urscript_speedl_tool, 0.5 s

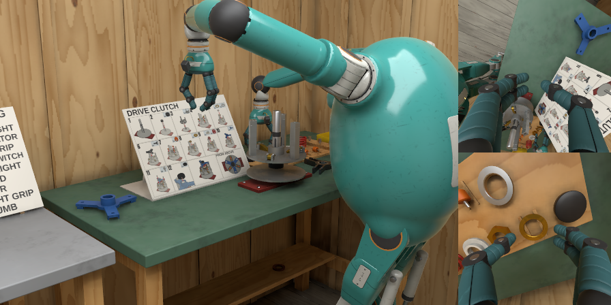R 118 554 2127, 0 100 0, -95 0 -32, 61, tips 0 -40 145, 12 39 147, -12 39 147. L -85 290 1576, 0 100 1, -88 -1 47, 19, tips 0 19 145, 12 -17 147, -12 -17 147. Base. Camera 604, 0 26 96, 100 1 0

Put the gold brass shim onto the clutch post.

speedl(in_tool([-0.004, -0.002, 0.042, 0.00, 0.00, 0.00]), a=5) # right
rq_move(139) # right
set_thumb([0.000, -0.002, 0.000]) # right
set_index([0.000, -0.002, 0.000]) # right
set_middle([0.000, -0.002, 0.000]) # right
speedl(in_tool([0.000, 0.000, 0.000, 0.00, 0.00, 0.00]), a=5) # left
rq_move(217) # left
set_thumb([0.000, 0.000, 0.000]) # left
set_index([0.000, 0.000, 0.000]) # left
set_middle([0.000, 0.000, 0.000]) # left
set_base([0.000, 0.000, 0.000])
